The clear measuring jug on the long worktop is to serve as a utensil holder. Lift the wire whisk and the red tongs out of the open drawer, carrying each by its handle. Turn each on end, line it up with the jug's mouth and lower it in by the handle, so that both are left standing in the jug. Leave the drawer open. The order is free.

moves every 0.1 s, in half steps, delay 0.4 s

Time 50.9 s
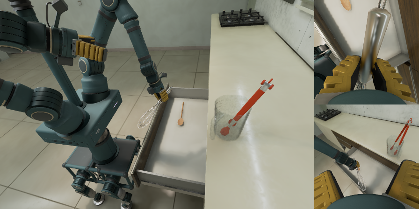C538 R453536366576544548552504415087e331514342 L490630434531595497561477424018e442509465

L524390480515518471500
L529392476514518469500
L531396471513516470500
L535400466513516470500
L540402462514518469500
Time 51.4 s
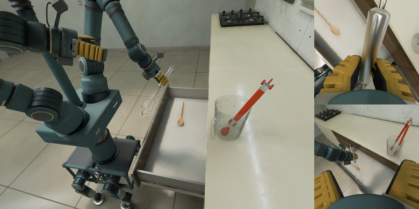C538 R453536366576544548552504415087e331514342 L495601430556583501540474412018e424501474

L546406457514518469500
L553412452514518469500
L556422445514518469500
L562428443514518469500
L565436439513518470500
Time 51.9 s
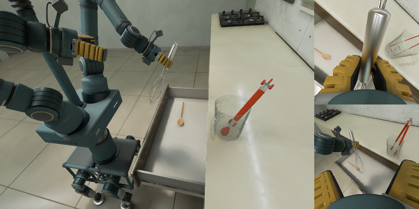C538 R453536366576544548552504415087e331514342 L504574421577564500519478404018e419500476

L563446440512516473500
L553458447510512478500
L544470458508510483500
L531482471504508489500
L522488481503506492500
